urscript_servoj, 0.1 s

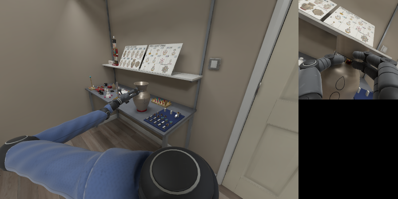R joints 81 -3 99 99 -21 21 -17, 490 -989 969, -42 -87 28, -78 50 38, 21, tips 0 -22 159, 15 20 160, -15 21 160. Torso joints 432. Base. Head -72 22. Camera 84 -94 1284, 28 -88 -38, -95 -31 0
servoj([1.4115, -0.0443, 1.7207, 1.7327, -0.3634, 0.3685, -0.3045])
rq_move(220)
set_thumb([0.000, -0.022, 0.159])
set_index([0.015, 0.020, 0.160])
set_middle([-0.015, 0.021, 0.160])
set_torso([0.432])
set_base([0.000, 0.000, 0.0000])
set_head([-1.2595, 0.3897])

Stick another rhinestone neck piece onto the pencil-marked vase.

servoj([1.4034, -0.0351, 1.7153, 1.7123, -0.3676, 0.3972, -0.3131])
set_thumb([0.000, -0.023, 0.159])
set_base([0.000, 0.000, 0.0002])
set_head([-1.2579, 0.3901])
